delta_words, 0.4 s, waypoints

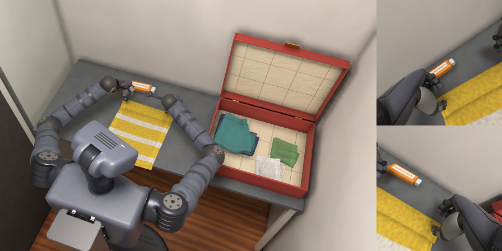R -1 1415 1026, -12 99 1, 30 3 95, 31, tips 15 24 124, 21 70 126, 4 70 126, -12 71 122, -28 73 109. L -201 1417 1091, 11 99 -6, -31 -3 -95, 31, tips 15 -24 124, 21 -70 125, 4 -69 125, -13 -70 122, -27 -73 109. Base. Camera 1484, 6 83 55, 100 -7 0

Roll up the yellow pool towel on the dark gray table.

R right 3 away 10 tipnear 6 tipleft 2 open 1t500500500m500500500r500500500l500500500 L right 4 away 11 tipnear 6 tipleft 2 close 1t500500500i500500500m500500500r500500500l500500500 B500500500
